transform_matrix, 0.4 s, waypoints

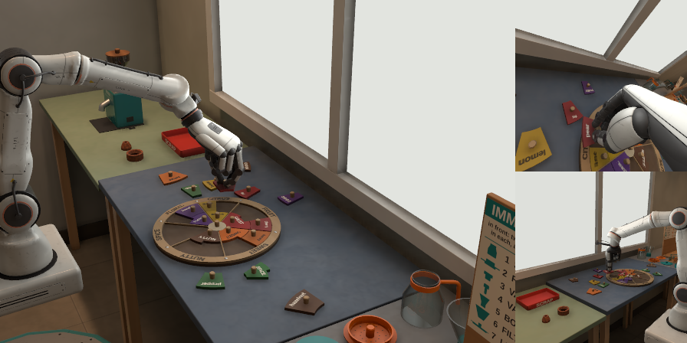R 630 -94 863, 1 1 -100, 65 -76 0, 3, tips 21 53 176, 34 77 178, 9 78 178, -14 60 82, -31 58 74. Base. Camera -122 -1614 1696, 44 78 -43, 87 -50 -1
matrix: 0.758 0.652 0.013 0.630 0.652 -0.758 0.012 -0.094 0.017 -0.001 -1.000 0.863; gripper: 0.003; thumb: 0.021 0.053 0.176; index: 0.034 0.077 0.178; middle: 0.009 0.078 0.178; ring: -0.014 0.060 0.082; little: -0.031 0.058 0.074
base: 0.000 0.000 0.000

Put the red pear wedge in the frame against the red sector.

matrix: 0.922 0.387 0.005 0.637 0.387 -0.922 0.005 -0.127 0.006 -0.003 -1.000 0.857; gripper: 0.000; thumb: 0.021 0.059 0.175; index: 0.033 0.074 0.177; middle: 0.009 0.074 0.177; ring: -0.015 0.060 0.082; little: -0.030 0.058 0.074
